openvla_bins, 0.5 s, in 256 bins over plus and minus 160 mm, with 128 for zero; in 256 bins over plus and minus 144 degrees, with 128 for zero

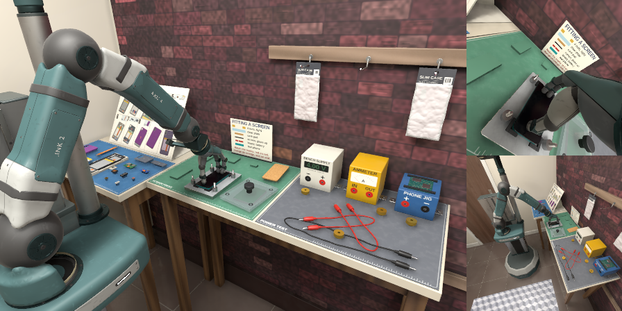R -72 66 1044, 4 90 44, 57 -38 73, 69, tips 15 4 124, 21 88 125, 4 88 125. Base. Camera 533, -4 -91 -42

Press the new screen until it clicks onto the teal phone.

127 107 119 128 128 128 178 129 129 128 128 128 128 129 128 129 128 128 128
